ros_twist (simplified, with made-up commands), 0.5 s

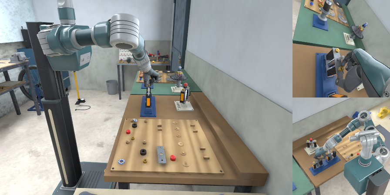R 453 118 104, 0 0 -100, 53 85 0, 7, tips 17 31 106, 18 63 108, 6 44 74, -10 40 65, -22 39 59. Base. Camera 498 -869 440, -6 92 -38, 100 7 1

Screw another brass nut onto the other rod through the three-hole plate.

twist: {linear: {x: -0.002, y: -0.002, z: -0.001}, angular: {x: 0.00, y: 0.00, z: -1.40}}
gripper: {position: 0.000}
thumb: {thumb_x: 0.002, thumb_y: 0.011, thumb_z: -0.005}
index: {index_x: 0.003, index_y: -0.015, index_z: -0.006}
middle: {middle_x: 0.000, middle_y: 0.000, middle_z: -0.004}
ring: {ring_x: 0.000, ring_y: 0.001, ring_z: -0.004}
little: {little_x: 0.002, little_y: 0.000, little_z: -0.004}
cmd_vel: {linear: {x: 0.000, y: 0.000}, angular: {z: 0.000}}
